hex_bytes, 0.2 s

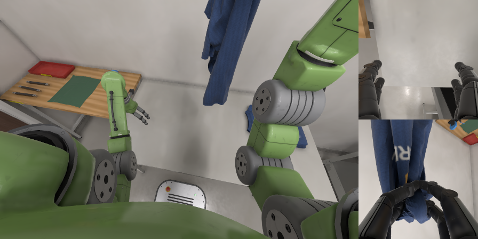R 135 6 404, -38 37 85, -91 -1 -41, 0, tips 19 -2 146, 18 6 147, -18 3 146, -18 -17 144. L -248 585 370, 0 100 0, 98 0 -19, 126, tips 18 74 147, 18 -74 147, -18 -74 147, -18 74 147. Base. Head 11 58. Camera 784, 0 85 52, 100 0 0

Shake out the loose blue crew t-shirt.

80D8097FA7E78077FFFFF800800800800800800800800800800800800800800800800800800000800800800800800800800800800800800800800800800800800
